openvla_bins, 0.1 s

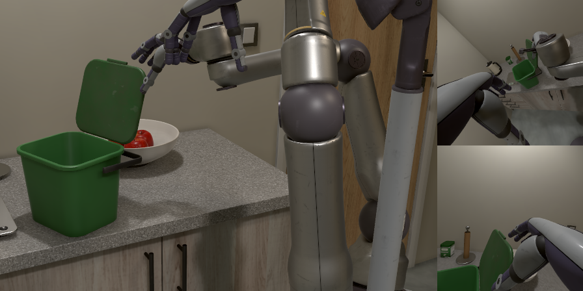R -181 -175 1431, -65 60 46, -19 -72 67, 101, tips 16 -7 137, 28 110 138, 5 111 138, -17 111 134. L -16 -153 1075, -2 94 34, 88 18 -44, 106, tips 17 12 136, 28 -115 137, 6 -116 138, -18 -116 134. Camera 685, 2 -94 -34

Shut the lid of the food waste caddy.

124 137 133 127 130 134 245 128 128 128 128 128 128 128 128 128 128 128 128 128 128 128 128 128 128 255 128 128 128 128 128 128 128 128 128 128 128 128
